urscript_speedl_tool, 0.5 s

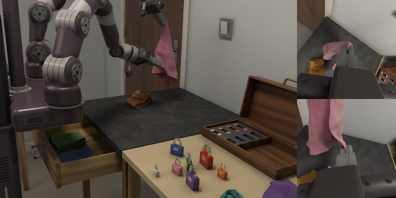R 47 327 1526, 82 37 43, 56 -40 -72, 2. L 67 150 1595, 52 75 41, 76 -19 -62, 3. Base. Camera 1363, 1 31 95, 100 -2 0

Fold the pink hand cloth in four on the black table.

speedl(in_tool([-0.006, 0.060, -0.046, 0.39, 0.20, -0.16]), a=5) # right
rq_move(255) # right
speedl(in_tool([-0.015, -0.018, -0.018, -0.04, -0.01, 0.51]), a=5) # left
rq_move(240) # left
set_base([0.000, 0.000, 0.000])
